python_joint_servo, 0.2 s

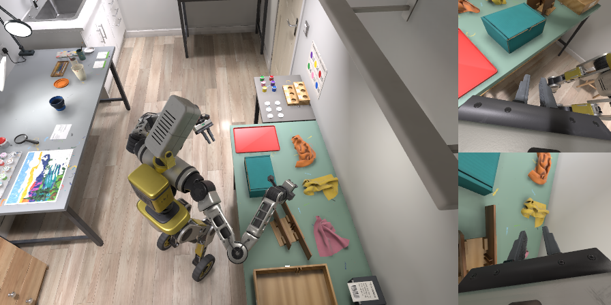R joints -48 59 64 123 -114 62 -74, 383 -508 220, 76 -13 -64, 63 -10 77, 32. L joints 54 42 -53 103 -75 74 -53, 408 52 163, -15 -75 -64, -98 20 0, 20. Torso joints 400. Base. Camera -376 -719 1458, 48 39 -79, 62 -78 -1
right.servo_j([-0.831, 1.038, 1.116, 2.150, -1.991, 1.086, -1.297])
right.gripper.move(0.032)
left.servo_j([0.939, 0.728, -0.919, 1.799, -1.302, 1.291, -0.917])
left.gripper.move(0.020)
torso.move(0.400)
base.move(0.000, 0.000, 0.000)

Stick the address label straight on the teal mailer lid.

right.servo_j([-0.831, 1.044, 1.111, 2.146, -1.994, 1.085, -1.292])
left.servo_j([0.940, 0.726, -0.919, 1.792, -1.301, 1.294, -0.920])
base.move(-0.036, 0.001, -0.038)
